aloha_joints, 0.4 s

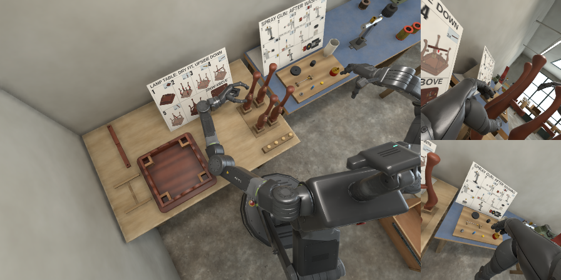R joints 102 45 -57 115 -107 107 -119, 470 -183 327, 0 0 -100, 100 0 0, 96, tips 15 -12 123, 21 106 124, 4 106 125, -13 107 122, -28 104 102. L joints 54 35 -31 50 140 -75 -15, 590 216 160, -31 -95 -6, -92 32 -22, 52, tips 15 -13 124, 24 -80 126, 6 -80 125, -10 -40 66, -21 -39 59. Torso joints 216. Base. Camera 55 494 1181, 31 -6 -95, -18 -98 0
[0.941, 0.616, -0.533, 0.880, 2.450, -1.312, -0.260, 0.54, 0.015, -0.013, 0.124, 0.024, -0.080, 0.126, 0.006, -0.080, 0.125, -0.010, -0.040, 0.066, -0.021, -0.039, 0.059, 1.781, 0.787, -1.003, 2.002, -1.864, 1.862, -2.081, 1.00, 0.015, -0.012, 0.123, 0.021, 0.106, 0.124, 0.004, 0.106, 0.125, -0.013, 0.107, 0.122, -0.028, 0.104, 0.102, 0.216, 0.000, 0.000, 0.000]

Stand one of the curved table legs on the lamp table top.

[0.898, 0.615, -0.524, 0.963, 2.448, -1.256, -0.241, 0.35, 0.015, -0.024, 0.124, 0.024, -0.069, 0.126, 0.006, -0.069, 0.125, -0.010, -0.040, 0.066, -0.021, -0.039, 0.060, 1.781, 0.787, -1.003, 2.002, -1.865, 1.862, -2.081, 1.00, 0.015, -0.012, 0.123, 0.021, 0.106, 0.124, 0.004, 0.106, 0.125, -0.013, 0.107, 0.122, -0.028, 0.104, 0.102, 0.216, 0.000, 0.000, 0.000]
